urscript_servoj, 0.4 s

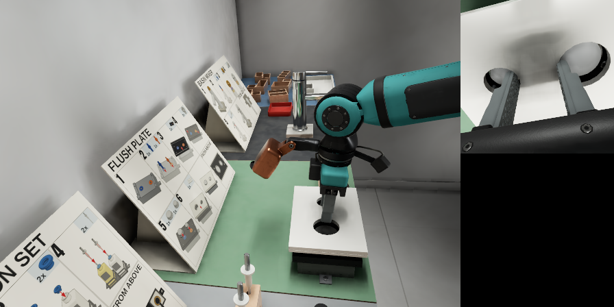R joints 39 -1 107 2 68 -19, 530 -372 99, 10 -4 -99, 35 94 0, 41. Camera 772 186 552, -8 -89 -45, -98 15 -10
servoj([0.6838, -0.0165, 1.8737, 0.0370, 1.1841, -0.3347])
rq_move(159)

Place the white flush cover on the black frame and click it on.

servoj([0.6835, -0.0112, 1.8931, 0.0376, 1.1591, -0.3356])
rq_move(182)
